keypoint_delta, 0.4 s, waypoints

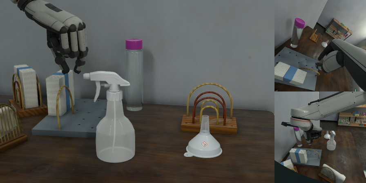R -185 222 1035, 9 100 3, 96 -8 -26, 3, tips 21 49 177, 22 84 178, 9 62 105, -14 57 94, -30 56 84. Camera 400, 0 27 96, 100 1 0

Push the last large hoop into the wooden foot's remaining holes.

R472513510491500487501499491t500500500i500500501m500500500r500500499l500500500
